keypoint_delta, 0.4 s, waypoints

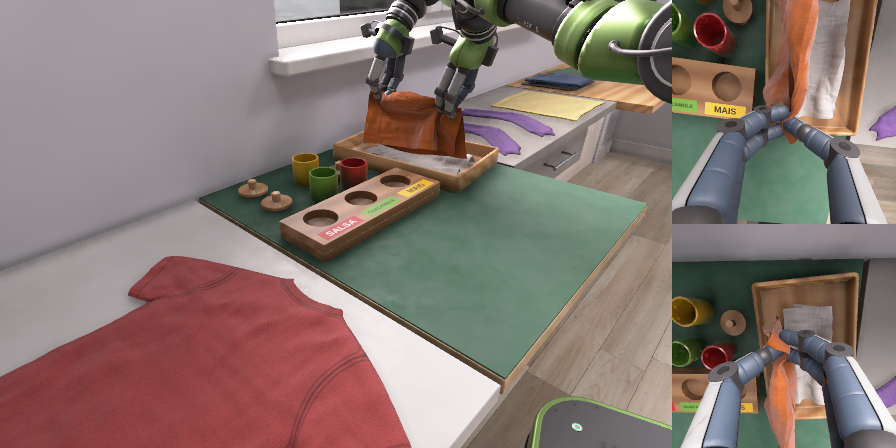R 90 228 962, -18 97 15, 65 0 76, 0, tips 0 -6 142, 12 3 143, -12 5 144. L 212 228 833, -21 96 19, 68 0 73, 0, tips 0 7 142, 12 -3 144, -12 -5 145. Base. Camera 1173, -1 50 87, 100 3 0

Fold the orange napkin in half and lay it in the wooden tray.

R506559520500500500500500500t500524484i500482490m500480488 L515558528500499500500499500t500475484i500521488m500522488 B500500500
